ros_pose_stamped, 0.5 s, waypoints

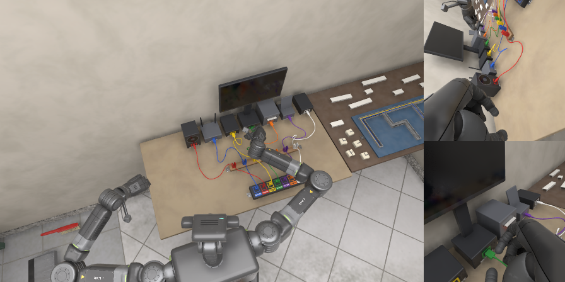R 577 -382 165, 61 23 -76, 40 -92 4, 12, tips 17 28 106, 17 66 107, 6 43 74, -10 40 66, -21 39 59. L 440 217 225, 46 3 -89, -16 99 -4, 12, tips 15 -28 124, 15 -66 125, 6 -43 74, -10 -41 66, -22 -39 59. Base. Camera -98 3 1461, 47 -12 -88, -31 -95 -4
right_pose: {position: {x: 0.5768, y: -0.3819, z: 0.1650}, orientation: {x: -0.917, y: -0.196, z: -0.342, w: 0.054}}
right_gripper: {position: 0.0121}
right_thumb: {thumb_x: 0.0173, thumb_y: 0.0276, thumb_z: 0.1063}
right_index: {index_x: 0.0174, index_y: 0.0660, index_z: 0.1073}
right_middle: {middle_x: 0.0061, middle_y: 0.0434, middle_z: 0.0736}
right_ring: {ring_x: -0.0099, ring_y: 0.0403, ring_z: 0.0657}
right_little: {little_x: -0.0215, little_y: 0.0389, little_z: 0.0592}
left_pose: {position: {x: 0.4402, y: 0.2173, z: 0.2246}, orientation: {x: -0.082, y: 0.968, z: -0.003, w: 0.239}}
left_gripper: {position: 0.0118}
left_thumb: {thumb_x: 0.0151, thumb_y: -0.0280, thumb_z: 0.1243}
left_index: {index_x: 0.0155, index_y: -0.0659, index_z: 0.1252}
left_middle: {middle_x: 0.0065, middle_y: -0.0435, middle_z: 0.0743}
left_ring: {ring_x: -0.0103, ring_y: -0.0405, ring_z: 0.0657}
left_little: {little_x: -0.0217, little_y: -0.0394, little_z: 0.0591}
base: {forward: 0.0000, left: 0.0000, turn_left: 0.000}

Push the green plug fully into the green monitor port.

right_pose: {position: {x: 0.6232, y: -0.4356, z: 0.0867}, orientation: {x: -0.979, y: -0.004, z: -0.203, w: 0.002}}
right_gripper: {position: 0.0135}
right_thumb: {thumb_x: 0.0173, thumb_y: 0.0266, thumb_z: 0.1063}
right_index: {index_x: 0.0174, index_y: 0.0670, index_z: 0.1073}
right_middle: {middle_x: 0.0061, middle_y: 0.0433, middle_z: 0.0746}
right_ring: {ring_x: -0.0099, ring_y: 0.0403, ring_z: 0.0667}
right_little: {little_x: -0.0214, little_y: 0.0389, little_z: 0.0602}
left_pose: {position: {x: 0.4415, y: 0.2176, z: 0.2240}, orientation: {x: -0.082, y: 0.968, z: -0.003, w: 0.238}}
left_gripper: {position: 0.0119}
left_thumb: {thumb_x: 0.0150, thumb_y: -0.0279, thumb_z: 0.1243}
left_index: {index_x: 0.0154, index_y: -0.0657, index_z: 0.1251}
left_middle: {middle_x: 0.0064, middle_y: -0.0436, middle_z: 0.0745}
left_ring: {ring_x: -0.0105, ring_y: -0.0407, ring_z: 0.0652}
left_little: {little_x: -0.0209, little_y: -0.0397, little_z: 0.0584}
base: {forward: 0.0001, left: 0.0002, turn_left: 0.000}
